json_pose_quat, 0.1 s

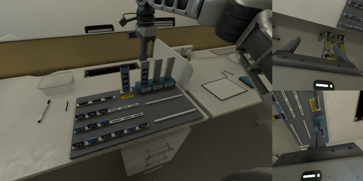R 571 -208 244, 0 0 -100, 100 0 0, 3. L 279 320 303, 0 0 -100, 0 -100 0, 110. Base. Head -18 42. Camera 119 -26 460, 71 -23 -67, -31 -95 0
{"right": {"position": [0.571, -0.208, 0.244], "rotation": [0.001, -0.708, -0.706, 0.000], "gripper": 0.003}, "left": {"position": [0.279, 0.320, 0.303], "rotation": [0.000, 1.000, 0.000, 0.000], "gripper": 0.110}, "base": [0.000, 0.000, 0.000], "head": [-0.313, 0.734]}

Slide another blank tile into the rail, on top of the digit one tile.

{"right": {"position": [0.585, -0.224, 0.236], "rotation": [-0.002, -0.708, -0.706, 0.001], "gripper": 0.000}}
